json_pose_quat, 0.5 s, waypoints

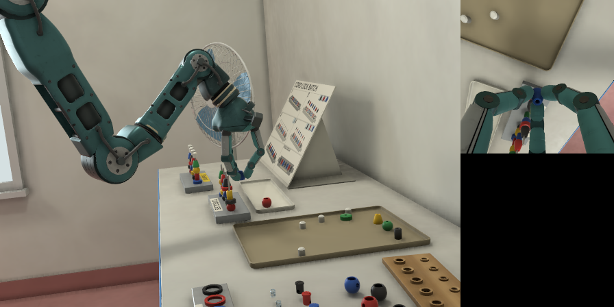R 477 106 904, 0 -1 -100, -97 26 -1, 12, tips 0 -14 152, 13 7 152, -12 7 153. Base. Camera 182 -1030 1163, 23 96 -18, 96 -25 -9
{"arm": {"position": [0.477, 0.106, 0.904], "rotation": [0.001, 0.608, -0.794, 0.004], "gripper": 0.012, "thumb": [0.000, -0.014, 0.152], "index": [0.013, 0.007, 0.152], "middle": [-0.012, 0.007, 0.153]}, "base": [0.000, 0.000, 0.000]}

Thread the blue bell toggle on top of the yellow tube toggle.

{"arm": {"position": [0.469, 0.177, 0.915], "rotation": [0.002, 0.673, -0.740, 0.003], "gripper": 0.000, "thumb": [0.000, -0.006, 0.148], "index": [0.001, 0.001, 0.145], "middle": [0.000, 0.001, 0.146]}}
